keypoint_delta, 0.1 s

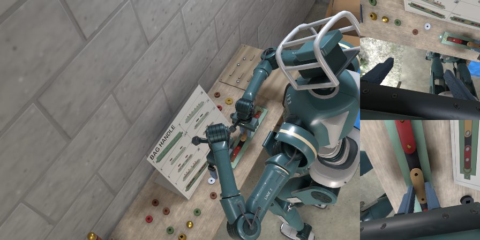R 36 1463 904, 0 100 -1, -84 0 54, 23. L -69 1200 620, 0 100 0, 54 0 84, 110. Base. Camera 1493, -16 81 56, 98 19 0

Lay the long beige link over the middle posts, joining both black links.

R500502500481501512519501488 B500500500
